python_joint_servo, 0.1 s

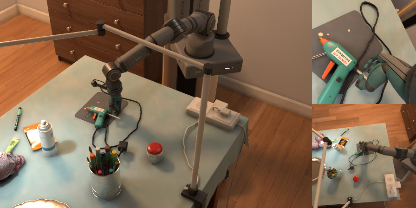R joints 43 68 -37 58 -141 -70 -40, 329 -476 20, 47 -30 -83, -63 54 -56, 10, tips 14 23 91, 15 57 92, 6 36 62. Torso joints 502. Camera 1631 -621 1188, -74 19 -65, 23 97 2
arm.servo_j([0.754, 1.188, -0.642, 1.007, -2.458, -1.216, -0.692])
arm.gripper.move(0.010)
arm.move_thumb(0.014, 0.023, 0.091)
arm.move_index(0.015, 0.057, 0.092)
arm.move_middle(0.006, 0.036, 0.062)
torso.move(0.502)

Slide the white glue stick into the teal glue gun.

arm.servo_j([0.749, 1.139, -0.653, 1.056, -2.445, -1.241, -0.657])
arm.gripper.move(0.026)
arm.move_thumb(0.013, 0.011, 0.092)
arm.move_index(0.013, 0.069, 0.092)
arm.move_middle(0.006, 0.036, 0.061)
